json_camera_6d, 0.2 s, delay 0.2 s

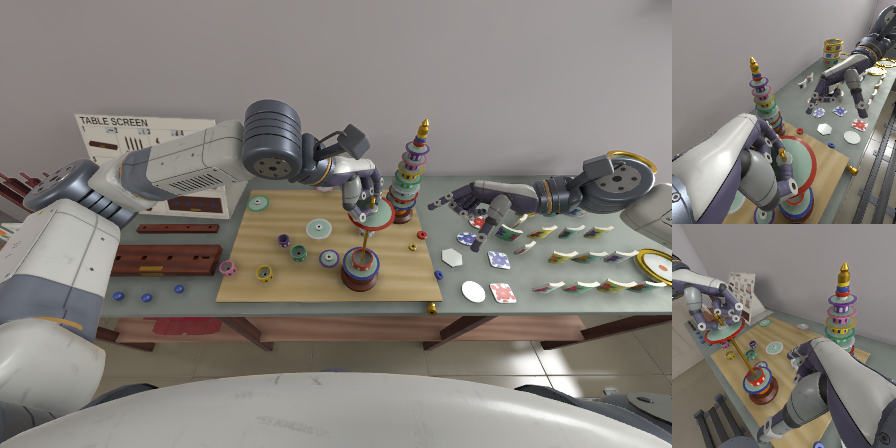R 237 1 454, -66 68 31, -46 -70 55, 72, tips 15 -12 123, 15 105 124, 7 44 75, -10 40 67, -21 39 60. L 68 -24 424, 40 74 54, -53 67 -52, 8, tips 18 -30 107, 18 -62 108, 6 -45 63, -10 -43 56, -22 -42 51. Base. Head 0 52. Camera 600, 0 -62 -79
{"right": {"position": [0.237, 0.001, 0.454], "rotation": [-0.590, -0.222, -0.776, -0.463, -0.695, 0.550], "gripper": 0.072, "thumb": [0.015, -0.012, 0.123], "index": [0.015, 0.105, 0.124], "middle": [0.007, 0.044, 0.075], "ring": [-0.010, 0.040, 0.067], "little": [-0.021, 0.039, 0.060]}, "left": {"position": [0.068, -0.024, 0.424], "rotation": [0.746, 0.081, -0.660, -0.531, 0.670, -0.519], "gripper": 0.008, "thumb": [0.018, -0.030, 0.107], "index": [0.018, -0.062, 0.108], "middle": [0.006, -0.045, 0.063], "ring": [-0.010, -0.043, 0.056], "little": [-0.022, -0.042, 0.051]}, "base": [0.000, 0.000, 0.000], "head": [0.002, 0.908]}

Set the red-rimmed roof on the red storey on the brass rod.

{"right": {"position": [0.237, 0.001, 0.454], "rotation": [-0.590, -0.222, -0.776, -0.463, -0.695, 0.550], "gripper": 0.072, "thumb": [0.015, -0.012, 0.123], "index": [0.015, 0.106, 0.124], "middle": [0.007, 0.044, 0.075], "ring": [-0.010, 0.040, 0.067], "little": [-0.021, 0.039, 0.060]}, "left": {"position": [0.068, 0.033, 0.496], "rotation": [0.746, 0.081, -0.661, -0.532, 0.670, -0.519], "gripper": 0.000, "thumb": [0.017, -0.032, 0.106], "index": [0.019, -0.056, 0.105], "middle": [0.006, -0.045, 0.064], "ring": [-0.010, -0.042, 0.057], "little": [-0.021, -0.041, 0.052]}, "base": [0.000, 0.000, 0.000], "head": [0.003, 0.908]}
